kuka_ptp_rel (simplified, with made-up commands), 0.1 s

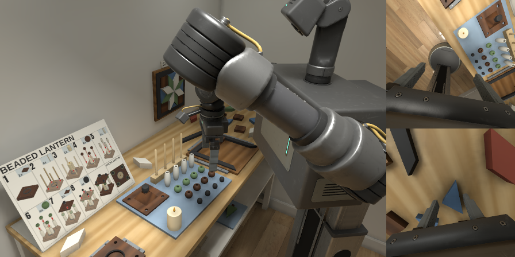R joints 59 88 -132 45 -24 42 -143, 127 -869 28, 0 1 -100, 63 -78 -1, 55. L joints 124 -3 -92 124 -67 26 -138, 316 -19 333, 0 0 -100, 0 -100 0, 110. Torso joints 786. Base. Camera 457 646 779, -12 -87 -47, -99 12 3

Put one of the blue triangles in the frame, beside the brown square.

R: PTP_REL {A1 -0.05, A2 -0.02, A3 -0.02, A4 -0.03, A5 0.09, A6 0.04, A7 0.07}
